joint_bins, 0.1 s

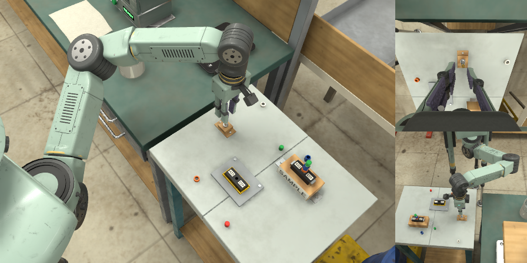R joints -31 110 72 95 68 105 37, 682 -166 98, 0 0 -100, 96 -28 0, 26. Torso joints 588. Base. Camera 181 -420 884, 43 30 -85, 59 -81 1

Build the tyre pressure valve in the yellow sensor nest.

127 127 129 128 129 128 129 55 128 128 128 128
